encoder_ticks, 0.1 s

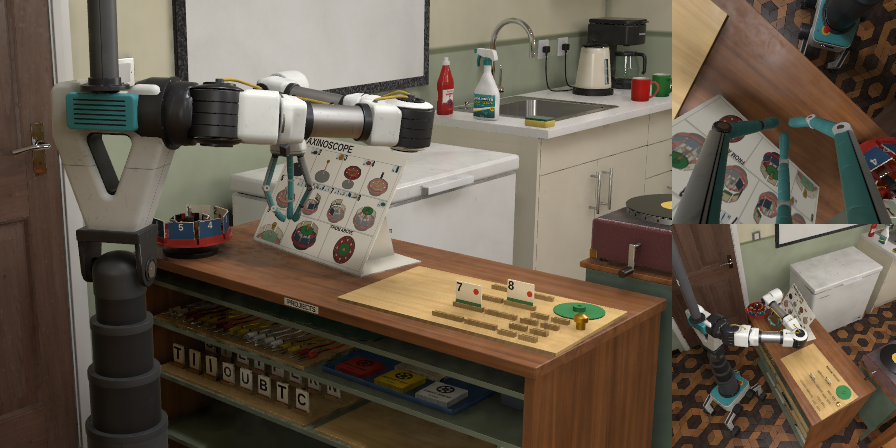R joints 80 59 -77 133 87 -96 1, 454 -214 955, 0 0 -100, 32 95 0, 17, tips 0 -15 199, 13 8 199, -13 8 199. Torso joints 361. Base. Camera -1827 -902 1543, 94 24 -25, 24 -97 0
2959,2724,1172,3558,3039,955,2058,17,0,-15,199,13,8,199,-13,8,199,361,0,0,2048

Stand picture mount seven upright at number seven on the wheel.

2935,2868,1190,3577,3049,978,2141,18,0,-16,199,12,7,199,-13,8,199,361,0,0,2048
